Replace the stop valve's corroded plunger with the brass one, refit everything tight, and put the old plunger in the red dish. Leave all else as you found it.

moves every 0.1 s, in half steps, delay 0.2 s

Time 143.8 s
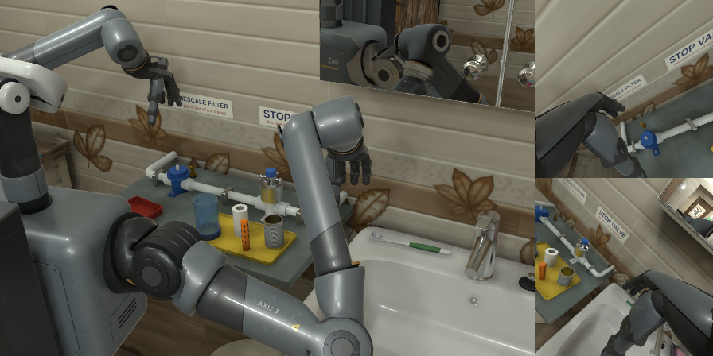C529 R527653511500600500532501595096t517487622i529606624m506607625r482607621e517672428 L432644600500600500467500406096t517513622i529394623m506393625r482393621e337616560

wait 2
Lr501511502
Lr504542495
Lr505564468
Lr504554450
Lr501527455
hold
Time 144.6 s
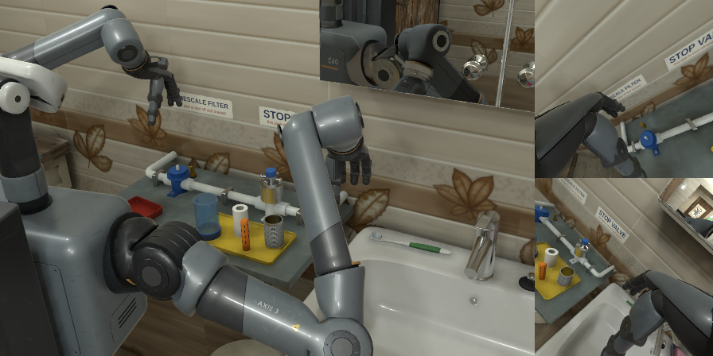C529 R527653511500600500532501595096t517487622i529606624m506607625r482607621e517672428 L432644600500600500467500406096t517513622i529394623m506393625r486434616e337616560

Lr500501492
Lr500500495
Lr500499496
Lr500499497
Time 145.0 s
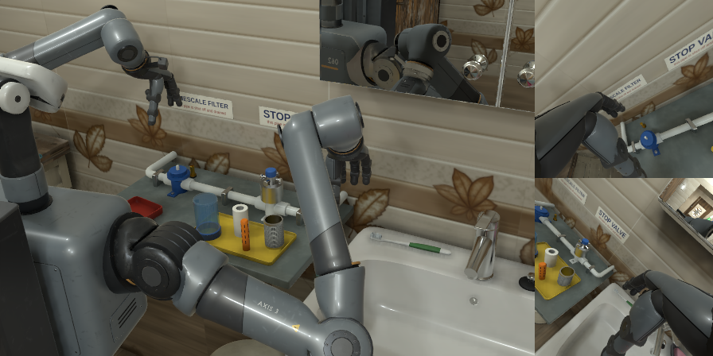C529 R527653511500600500532501595096t517487622i529606624m506607625r482607621e517672428 L432644600500600500467500406096t517513622i529394623m506393625r487461571e337616560

Re497498498 Le499496502
hold
Re494496495 Le497492500
Re492496494 Le497490500
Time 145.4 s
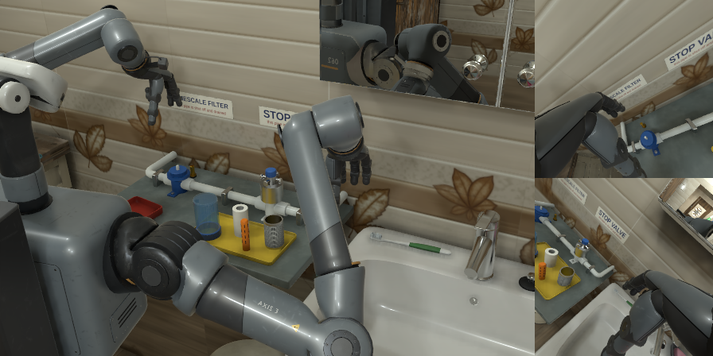C529 R527653511500600500532501595096t517487622i529606624m506607625r482607621e516672428 L432644600500600500467500406096t517513622i529394623m506393625r487460567e337616560

Re491494493 Le496488502
R498502499e491494493 Le496490502
Re490492490 L500502500e496486502
Re487490490 Le496484502
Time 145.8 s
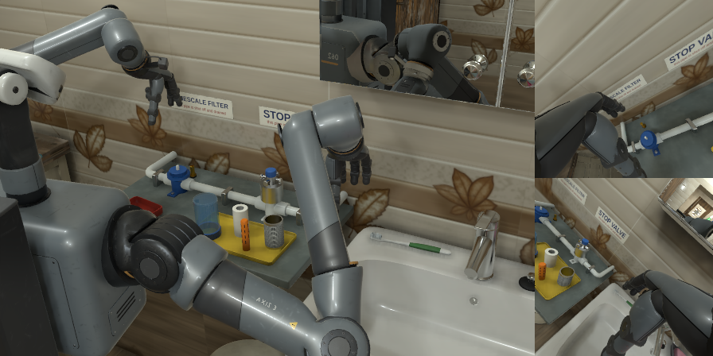C529 R527653511500600500532501595096t517487622i529606624m506607625r482607621e515671427 L432644600500600500467500406096t517513622i529394623m506393625r487460567e337614560

Re487488490 Le496484502
Re486488489 Le496482502
Re484486488 Le496480502
Re483484486 Le496478502
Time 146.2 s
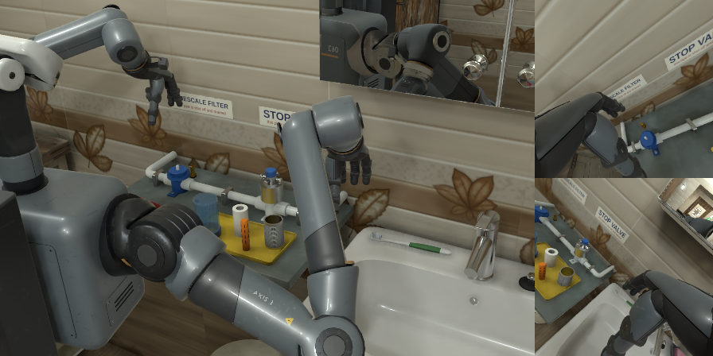C529 R527653511500600499532501595096t517487622i529606624m506607625r482607621e512669425 L432644600500600499467500406096t517513622i529394623m506393625r487460567e336611561

Re481482485 Le496478502
Re480480484 Le496476502
R500498500e480478484 Le496476502
Re480476484 Le496476502
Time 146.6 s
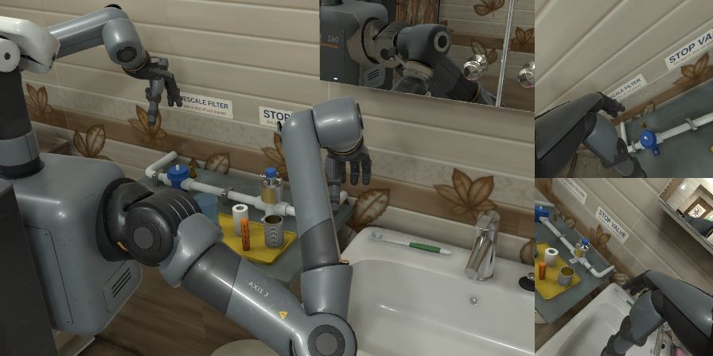C529 R527653511499600499532501595096t517487622i529606623m506607625r482607621e509665422 L432644600500600499467499406096t517513622i529394623m506393625r487460567e335606561

Re478476483 Le498474503
Re476474481 Le498474503
Re476472481 Le498474503
Re478470483 Le499472502
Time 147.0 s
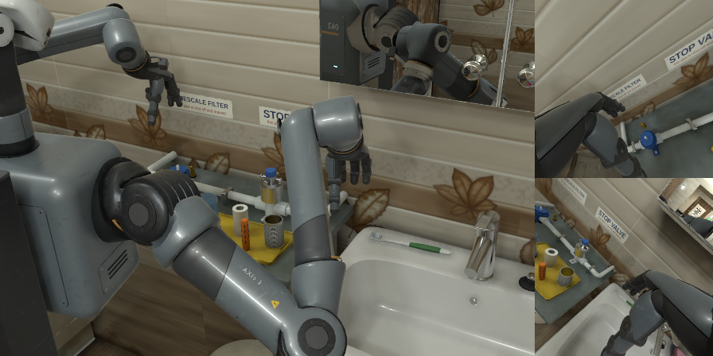C529 R527653511500600499532501595096t517487622i529606623m506607625r482607621e503658418 L432644600500600499467500406096t517513622i529394623m506393625r487460567e334599562

R500498500e480470484 Le499474502
Re478472485 L500500500e500474503
Re478470485 Le500474503
Re478468485 Le500474503
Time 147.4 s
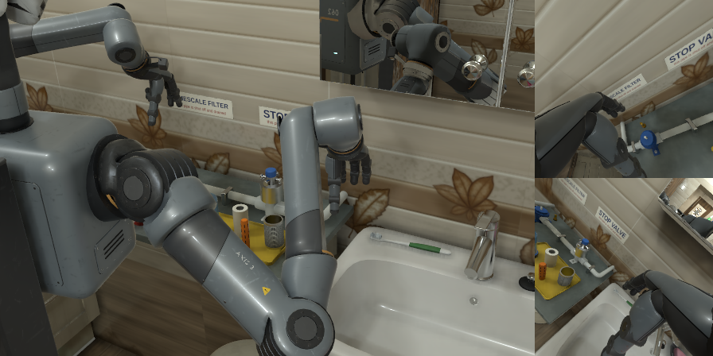C529 R527653511500600499532501595096t517487622i529606623m506607625r482607621e499653415 L432644600500600499467500406096t517513622i529394623m506393625r487460567e334594562

R500498500e478466485 Le500474503
R500498500502500501500e478466485 Le502474501
Re480466487 Le502474501
Re480466489 Le502476501
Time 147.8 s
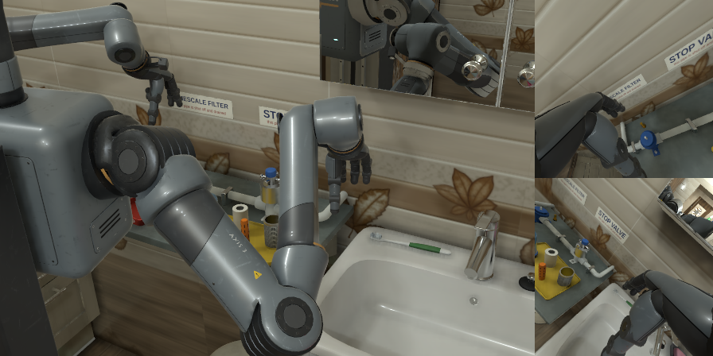C529 R527653511500600499532501595096t517487622i529606623m506607625r482607621e495646412 L432644600500600499467499406096t517513622i529394623m506393625r487460567e334588563

Re482466491 Le503474502
Re483466492 Le503474502
Re483466492 Le503478502
R501498498e483466492 Le504478501
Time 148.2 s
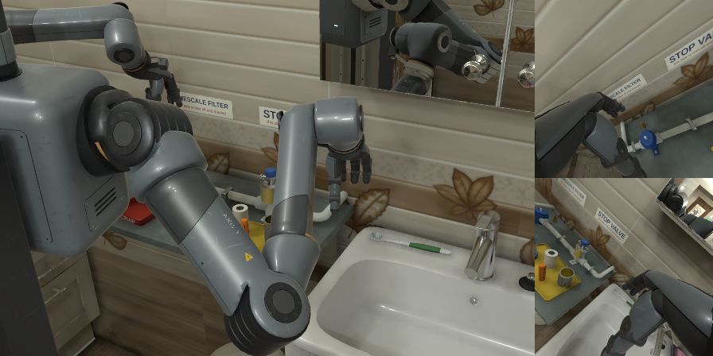C529 R528653511499600500532501595096t517487622i529606623m506607625r482607621e491638410 L432644600500600499467499406096t517513622i529394623m506393625r487460567e335583563

Re485466493 L499498502e504476501
Re485466496 Le504476501
Re485466496 Le504476501
Re485466496 Le504478501
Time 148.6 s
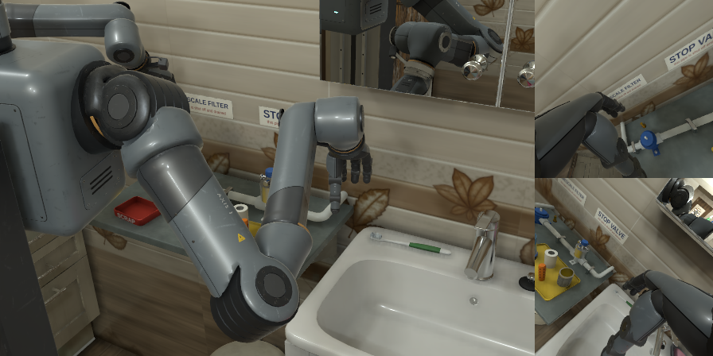C529 R527653511499600500532501595096t517487622i529606623m506607625r482607621e487630409 L432644600500600499467499406096t517513622i529394623m506393625r487460567e336577564

R500498500e487466497 Le504478501
Re488470498 Le506480499
Re491476498 Le504484501
Re493480499 Le504486501
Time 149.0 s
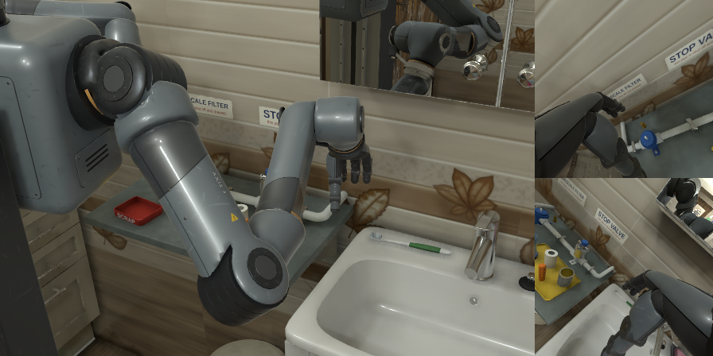C529 R527653511499600499532501595096t517487622i529606623m506607625r482607621e484623408 L431644600500600499467499406096t517513622i529394623m506393625r487460567e337572564

Re493482499 Le503488500
R500498500e493482499 Le503490500
Re496486499 L500498500
Re496488499 Le503490500
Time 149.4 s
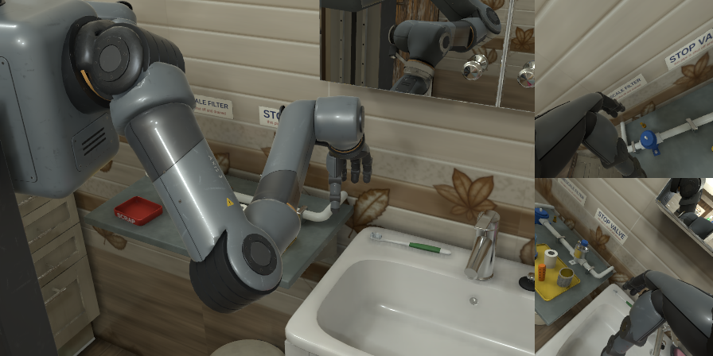C529 R527653511499600499532501595096t517487622i529606623m506607625r482607621e482618408 L432644600500600499467499406096t517513622i529394623m506393625r487460567e338569564

hold
Re497492500 Le503494500
R500498500
hold
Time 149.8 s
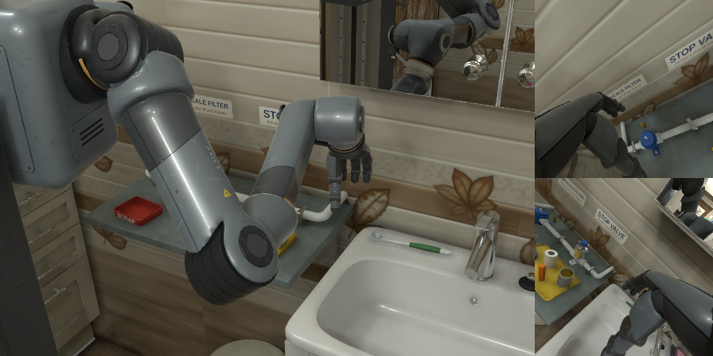C529 R527653511499600499532501595096t517487622i529606623m506607625r482607621e481615408 L432644600500600499467499406096t517513622i529394623m506393625r487460567e338567564

hold
hold
L485498490500508500500t500496501i500504501m500504500
L468498480500516500500t500490502i499509501m500510500
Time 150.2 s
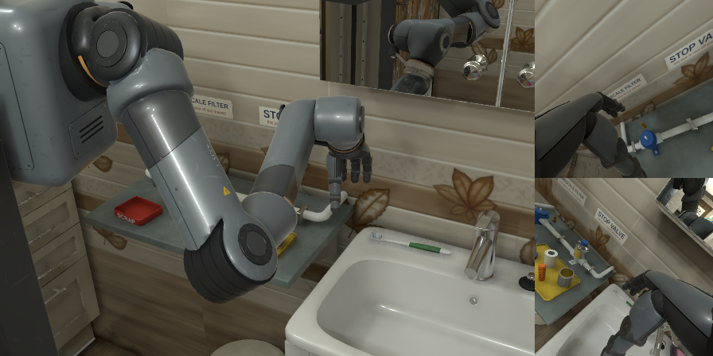C529 R527653511499600499532501595096t517487622i529606623m506607625r482607621e481615408 L432644600500600499467499406096t517513622i529394623m506393625r487460567e339567564

L451498472500522500500t500489502i499511501m500512500
L440498466500528500500t500489501i499512500m500512500
R498498499 L434498461500532500500t500489500i499512500m500512500
L431498458499534502500t500490500i499512500m500512500
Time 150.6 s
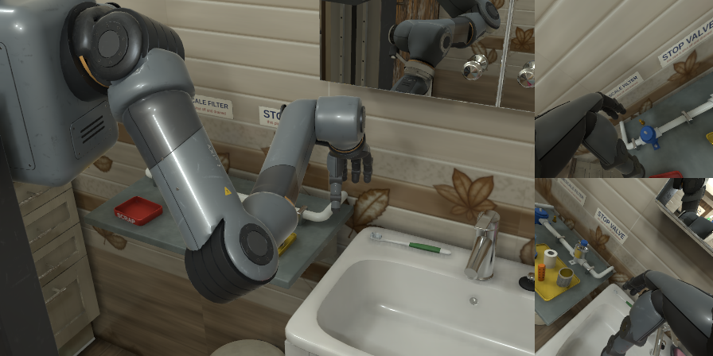C529 R528653511499600499532501595096t517487622i529606623m506607625r482607621e481615408 L425644596500600500457500410086t517505624i528403625m506402625r487460567e330565562

L434498461499532502500t500490500i499512500m500512500
L440500463498530499500t500489500i499512500m500512500
L452500470498524499500t500490500i499510500m500511500
L465498480499518502500t500491500i500505500m500505500
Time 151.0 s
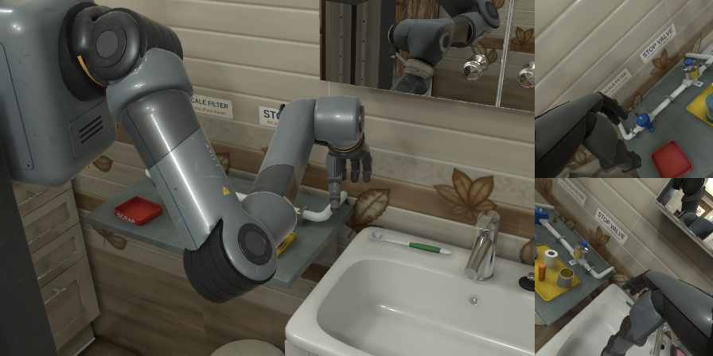C529 R527653511499600499532501595096t517487622i529606623m506607625r482607621e481615408 L410643588500600500436500423060t517493624i527417625m506416625r487460567e314560555

L482500488499510502500t500502500i500501500m500501500
Lt500494499i500506499m500505499r500500499
Lt500499500i500501500m500502500r500500499
L502500501t500495500r500499500
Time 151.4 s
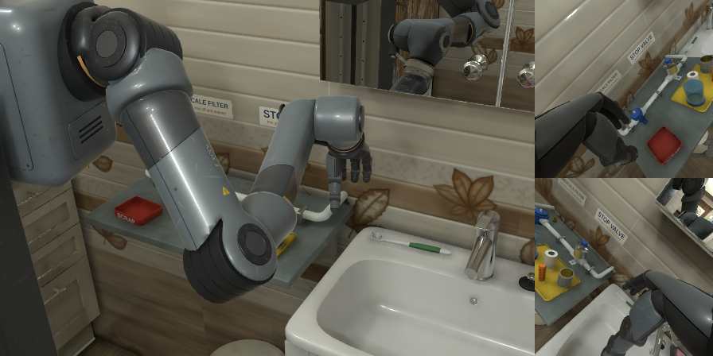C529 R527653511499600499532501595096t517487622i529606623m506607625r482607621e481615408 L402643583500600500426500433041t517483624i526426625m506425625r487460567e306556550

Lt500491498i500503499m500504499r500500499
L500498497498498499500t500498500i500499500m500499500r500500501
L503498492494496495500m500499500
L508496486489492491500r500500501
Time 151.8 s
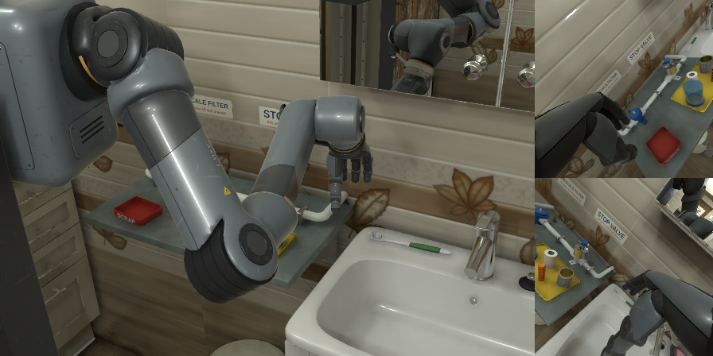C529 R528653511499600499532501595096t517487622i529606623m506607625r482607621e481615408 L403643583500600500426500433035t517479624i526428625m506428624r487459566e306556550

L514492483484486488500
L519490476477482484500
L522486469471476479500e497496498
L526480467464470474500
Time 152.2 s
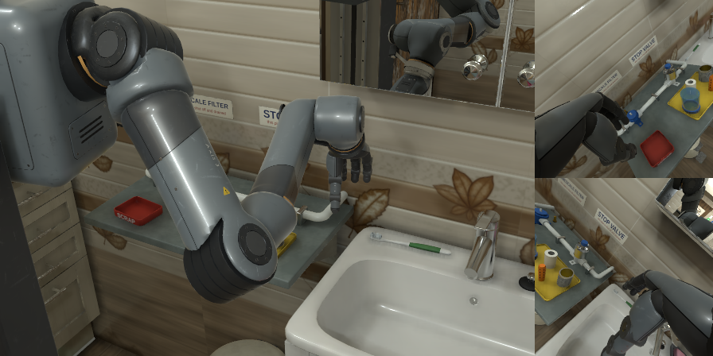C529 R527653511499600499532501595096t517487622i529606623m506607625r482607621e481615408 L404642580506599492430498428035t517479624i526427625m506427624r487460567e305557549

L532472466458466472500
L533466468452462470500
L536460470448456466500
L537452476443452465500
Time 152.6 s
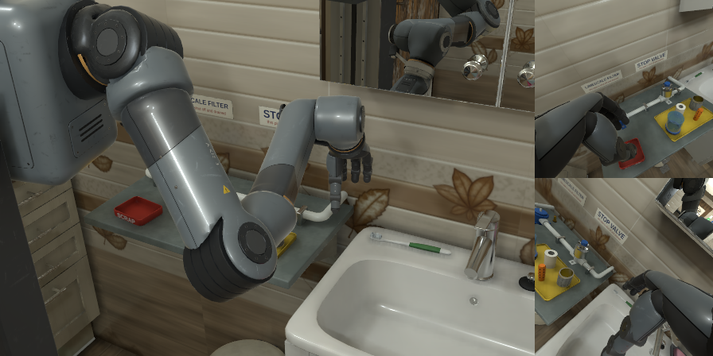C529 R527653511499600499532501595096t517487622i529606623m506607625r482607621e481614408 L411638572528591469447488416036t517479624i526427625m506427624r487460567e304557549

L535444485436448465500e492500491
L535438495430444463500e492500491
L532434508426440462500e487502490
L524434521420436462500
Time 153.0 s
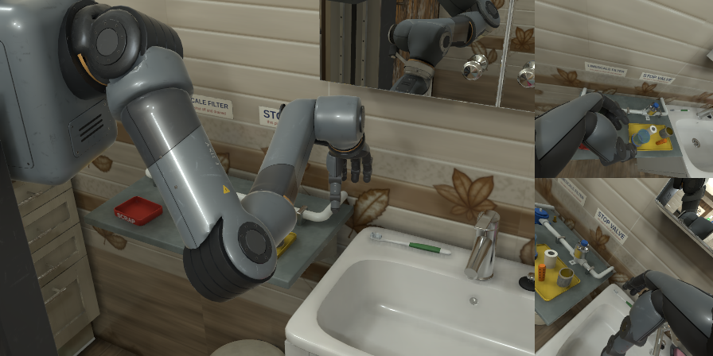C529 R527653511499600499532501595096t517487622i529606623m506607625r482607621e481614408 L420626566563561451472459413036t517479624i526427625m506427624r487460567e302558547

L515436535416434461500
L506442548412432463500
L494450559407430462500
L484462569405428463500
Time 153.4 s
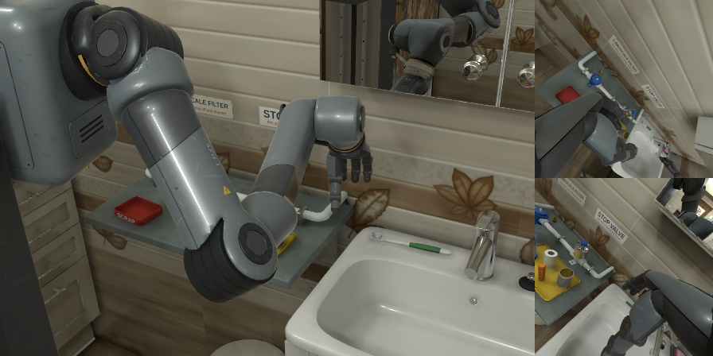C529 R527653511499600499532501595096t517487622i529606623m506607625r482607621e481614408 L427610571594512468491418444036t517479624i526427625m506427624r487460567e299559544

L473476573402428463500
L462492574399428463500
L451508571399428463500
L445524563398428465500
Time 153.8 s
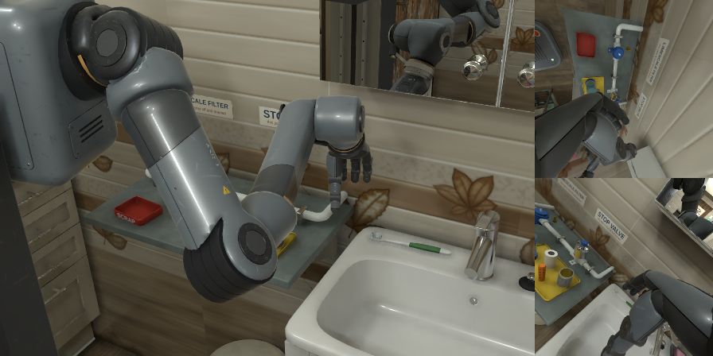C529 R527653511499600499532501595096t517487622i529606623m506607625r482607621e481614408 L424600588595483526480402507036t517479624i526427625m506427624r487460567e297560541

L438538553398428465500
L435550540398428465500
L438560527399428466500
L442564515404430470500e490500490
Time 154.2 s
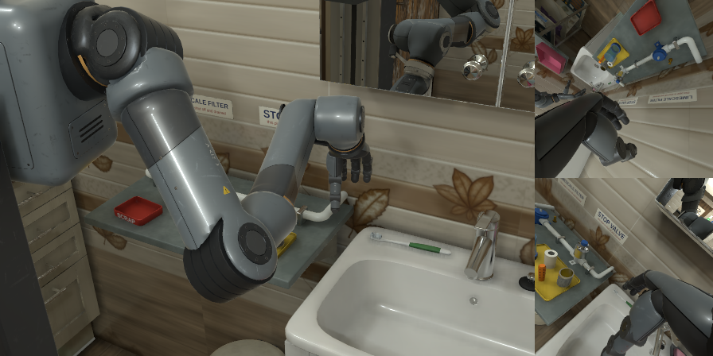C529 R527653511499600499532501595096t517487622i529606623m506607625r482607621e481614408 L411606605562506578440439552036t517479624i526427625m506427624r487460567e294560538

L451566504410432472500e492514494
L468570498418434478500e502532501
L494564501434444486500e511564509
L513554500451460497500e522580515
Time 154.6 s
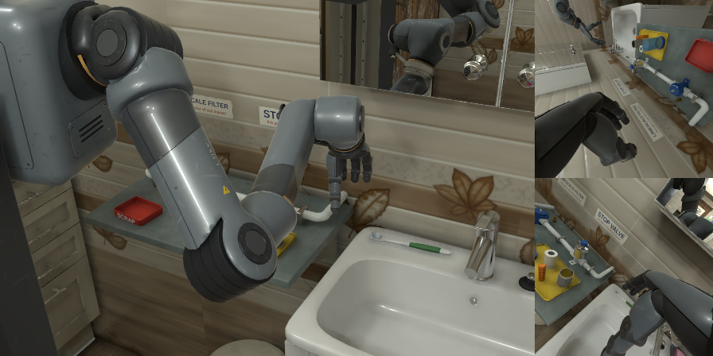C529 R527653511499600499532501595096t517487622i529606623m506607625r482607621e481614408 L396622609525558578406494534036t517479624i526427625m506427624r487460567e292561536

L518544496462472503500e525586510
L514538488466478504500e527588501
L506536479466482504500e526582493
L501534473466488504500e524572489
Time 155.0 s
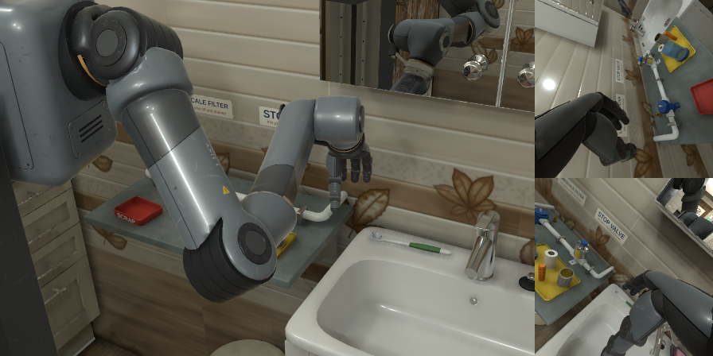C529 R527653511499600499532501595096t517487622i529606623m506607625r482607621e481614408 L397636607504587549400505499036t517479624i526427625m506427624r487460567e297582538

L498530470466490501500e522566485
L495526468467492500500e521560481
L494522469470494499500e519552479
L494518472473496499500e518544481
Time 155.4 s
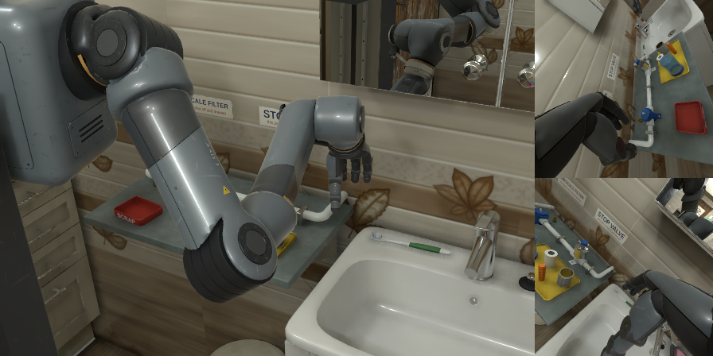C529 R527653511499600499532501595096t517487622i529606623m506607625r482607621e481614408 L397643601499596528401502489036t517479624i526427625m506427624r487460567e301593536

L494514475478498498500e514534483
L495512478483498499500e511526486
L494508482486500499500e509520489
L496504489491500498500e506512492
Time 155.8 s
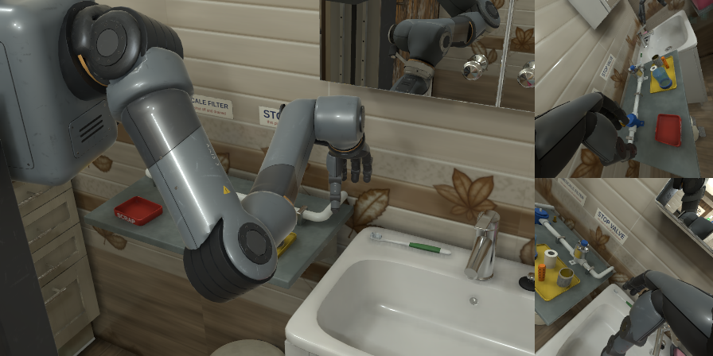C529 R527653511499600499532501595096t517487622i529606623m506607625r482607621e481614408 L395647594499600507401500486036t517479624i526427625m506427624r487460567e305603531

hold
hold
L500500500
hold
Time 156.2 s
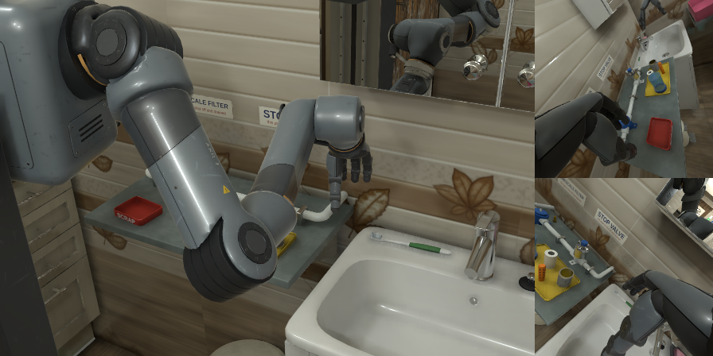C529 R527653511499600499532501595096t517487622i529606623m506607625r482607621e481614408 L395649591500600500401500486036t517479624i526427625m506427624r487460567e306606529

hold
B500500497
B501500488
B503500475
L503500500 B504500461
R504502498 B505500449
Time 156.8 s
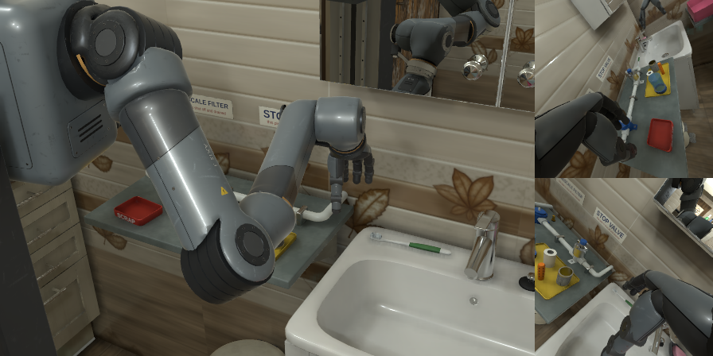C529 R528653508499600499534501594096t517487622i529606623m506607625r482607621e481614407 L397649591500600500401500488036t517479624i526427625m506427624r487460567e307606530

L506500499 B506500440
B507500434
B508500429
L500500500 B508499426
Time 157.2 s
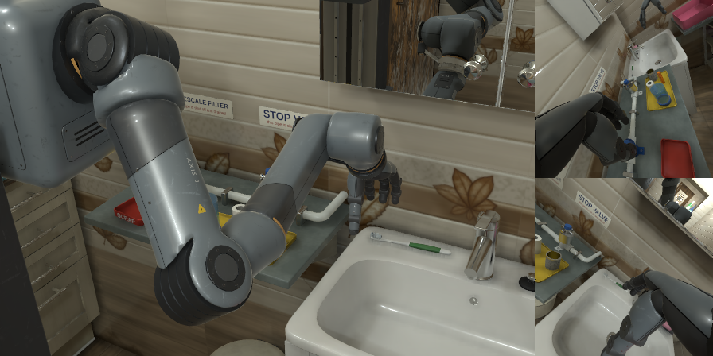C529 R538653485499600500551501586096t517487622i529606623m506607625r482607621e471614394 L425649591500600500400500506036t517479624i526427625m506427624r487460567e325606549

B508499424
R501500498500502500500 B508499426
B507499431
B506499438
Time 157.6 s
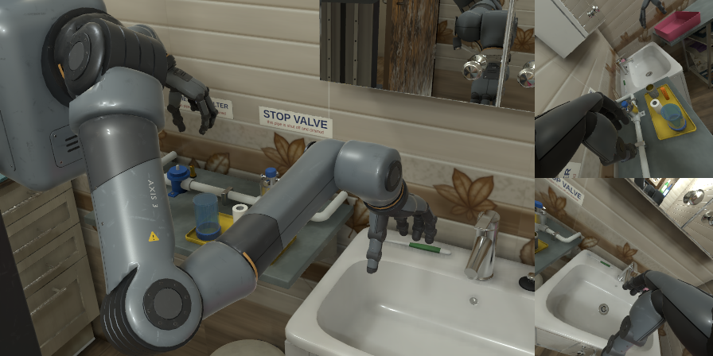C529 R542653458499600500567501574096t517487622i529606623m506607625r482607621e461614384 L453649585500600500404500526036t517479624i526427625m506427624r487460567e344606562

B506500446
B505500456
R498498503 B504500467
L498500503 B502500479
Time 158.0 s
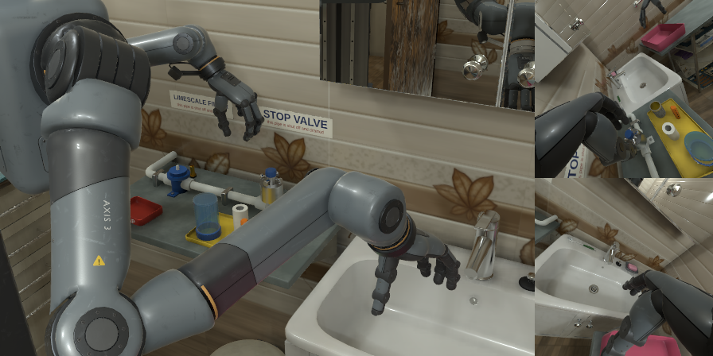C529 R542653431499600500581501559096t517487622i529606623m506607625r482607621e445614374 L479649573500600500411500545036t517479624i526427625m506427624r487460567e371606574

hold
R499500502500498500500 L496500502
hold
hold
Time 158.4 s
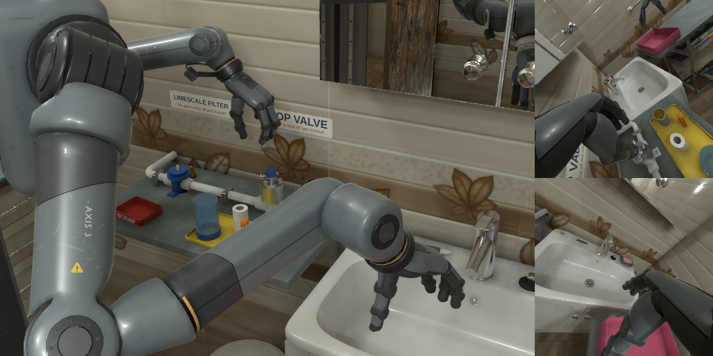C529 R541653427499600500583501556096t517487622i529606623m506607625r482607621e442614373 L484649571500600500412500548036t517479624i526427625m506427624r487460567e376606575

R502500501
hold
hold
L498498499
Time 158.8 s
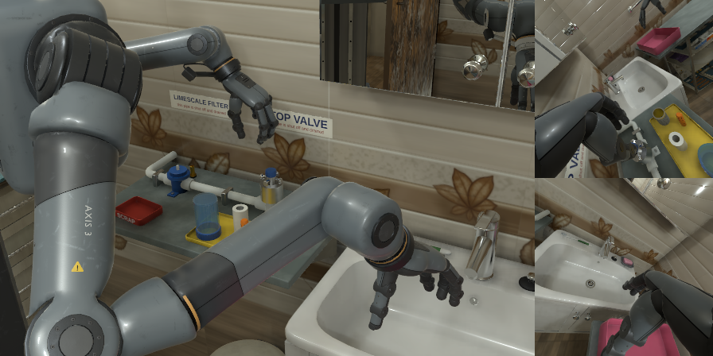C529 R541653427499600500582501557096t517487622i529606623m506607625r482607621e442614373 L483649571500600500412500548036t517479624i526427625m506427624r487460567e375606575

hold
hold
L508510506
L518524512
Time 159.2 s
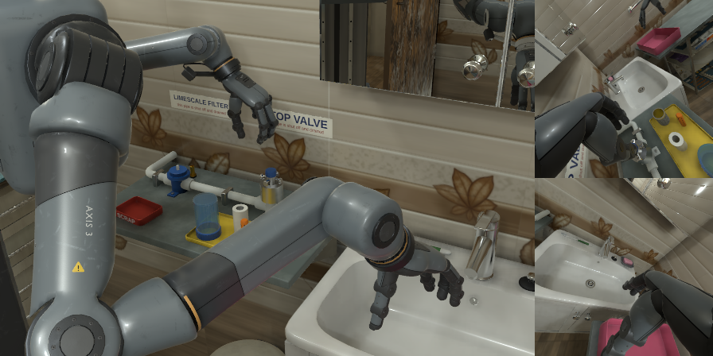C529 R541653427499600500582501557096t517487622i529606623m506607625r482607621e442614373 L483649571500600500412500548036t517479624i526427625m506427624r487460567e375606575

L526534518
L529540521
L528544520
L526544518
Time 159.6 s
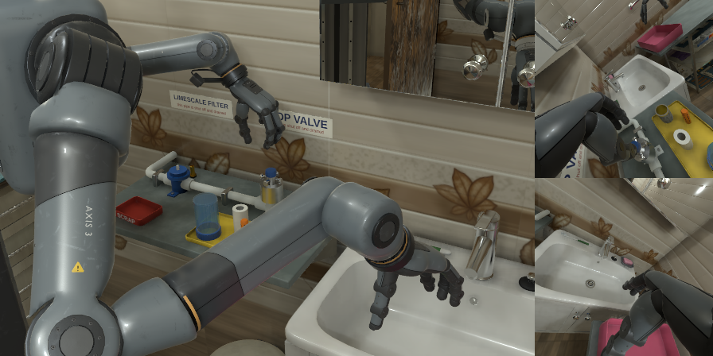C529 R541653427499600500582501557096t517487622i529606623m506607625r482607621e442614373 L487654574500600500412500548036t517479624i526427625m506427624r487460567e379607575

L520540513
L511530509
L505518504
hold
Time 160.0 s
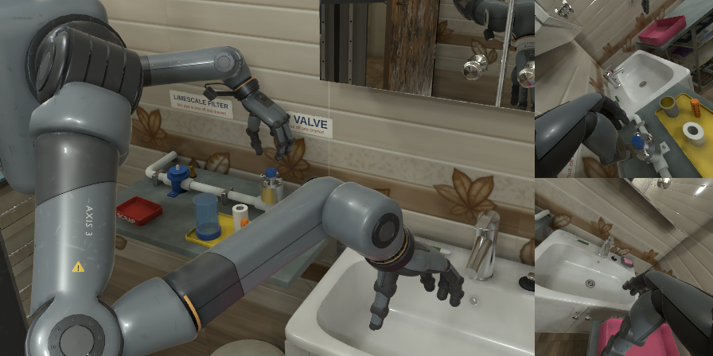C529 R541653427499600500583501556096t517487622i529606623m506607625r482607621e442614373 L493664577500600500412500548036t517479624i526427625m506427624r487460567e386609573

hold
hold
hold
L497512500
L497524500
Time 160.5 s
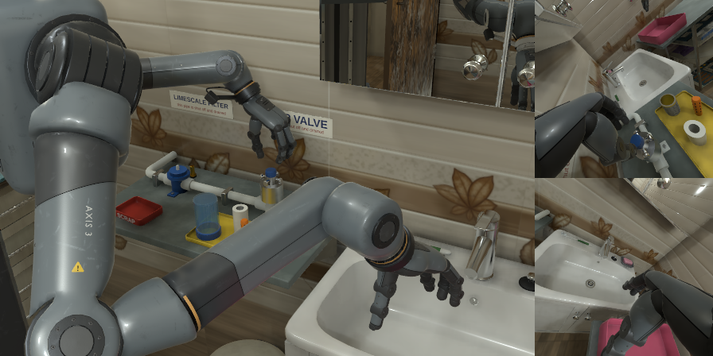C529 R541653427499600500583501556096t517487622i529606623m506607625r482607621e442614373 L493665578500600500412500548036t517479624i526427625m506427624r487460567e387610573

L497532500
L499532502
L500528500
L498522499
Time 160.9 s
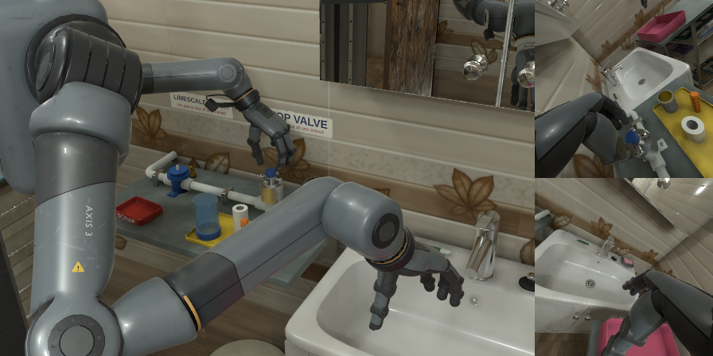C529 R541653427499600500583501557096t517487622i529606623m506607625r482607621e442614373 L493670578500600500412500548036t517479624i526427625m506427624r487460567e387611572

L498512499
hold
hold
L500500500
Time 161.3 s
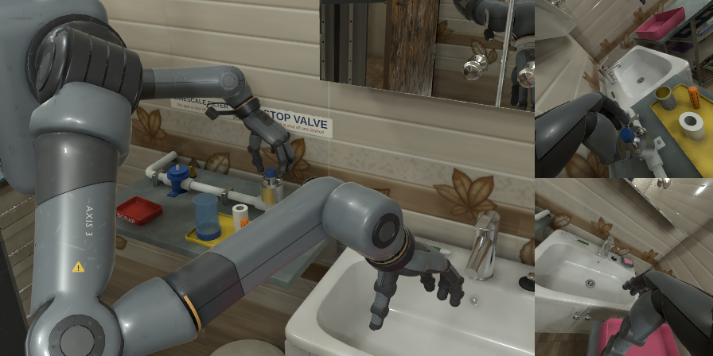C529 R541653427499600500583501557096t517487622i529606623m506607625r482607621e442614373 L492674578500600500412500548036t517479624i526427625m506427624r487460567e388612571

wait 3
L500500500500498500500t500493500i499505500m500505500
Lt500488500i499511500m500511500
L500500500500498500500t500494500i499511500m500512500
L500500500500496500500t500495500i499505500m500505500
L500498500500496500500t500498499m500499500
